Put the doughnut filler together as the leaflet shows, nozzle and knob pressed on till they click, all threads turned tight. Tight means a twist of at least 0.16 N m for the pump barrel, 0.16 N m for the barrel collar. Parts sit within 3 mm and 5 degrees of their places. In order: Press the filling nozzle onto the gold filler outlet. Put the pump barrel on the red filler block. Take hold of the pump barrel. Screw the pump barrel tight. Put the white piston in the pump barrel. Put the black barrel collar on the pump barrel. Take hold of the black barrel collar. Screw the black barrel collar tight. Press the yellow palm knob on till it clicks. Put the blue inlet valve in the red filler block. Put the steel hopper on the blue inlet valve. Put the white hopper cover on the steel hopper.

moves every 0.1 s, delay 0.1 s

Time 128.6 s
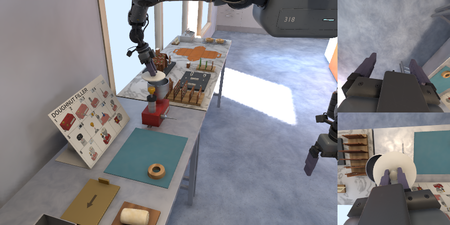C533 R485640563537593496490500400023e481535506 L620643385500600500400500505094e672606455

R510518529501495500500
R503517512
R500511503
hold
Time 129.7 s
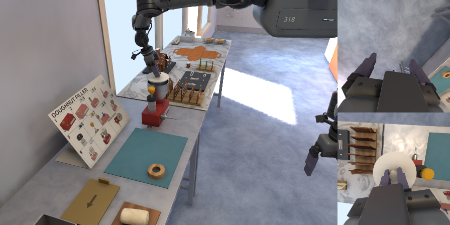C533 R488647571537593499495501400023e483543511 L620643385500600500400500505094e672606455

R502508499
R503510499499500500500
R501509499
R500508501
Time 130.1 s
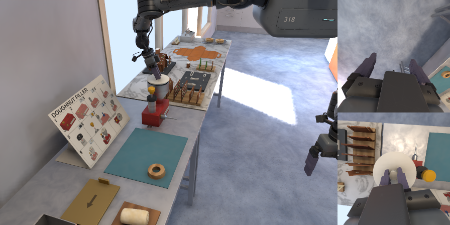C533 R489651570537593497495499400023e484546513 L620643385500600500400500505094e672606455

R499507501
R500504500
hold
hold
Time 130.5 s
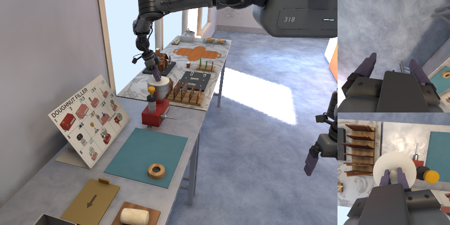C533 R489653570537593498495499400023e485547514 L620643385500600500400500505094e672606455

hold
R500500500500500500513
hold
hold
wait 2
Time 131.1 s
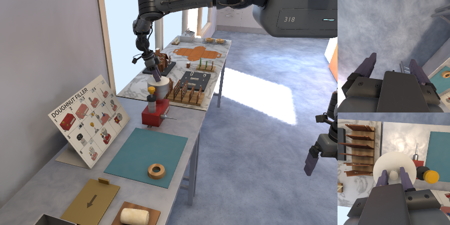C533 R489653570537593498495499400036e485547514 L620643385500600500400500505094e672606455

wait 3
R495489500
R492476500
R496465499
R507461497
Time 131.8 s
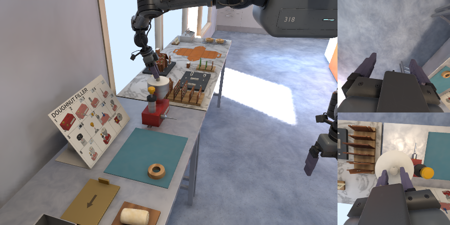C533 R488641570537593498495500400036e483542511 L620643385500600500400500505094e672606455

R523464492
R536470488
R533480489
R523489493
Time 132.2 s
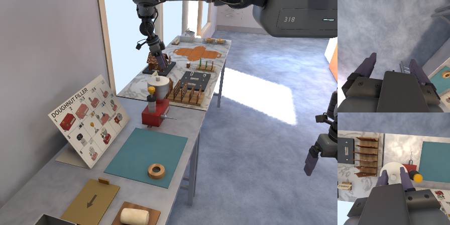C533 R499630566537593498495499400036e481530503 L620643385500600500400500505094e672606455

R512496496
R504499499
hold
hold
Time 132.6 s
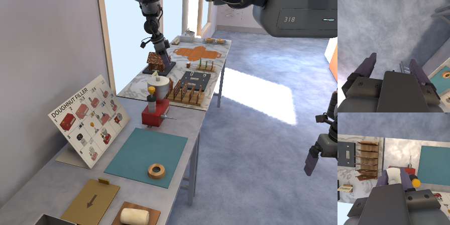C533 R502629565537593498495499400036e481528502 L620643385500600500400500505094e672606455

hold
hold
hold
hold
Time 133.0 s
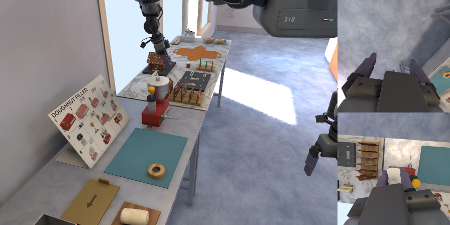C533 R502629565537593498495499400036e481529502 L620643385500600500400500505094e672606455

hold
hold
hold
hold
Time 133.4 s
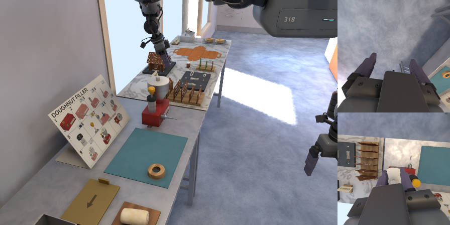C533 R502629565537593498495499400036e481529502 L620643385500600500400500505094e672606455

done
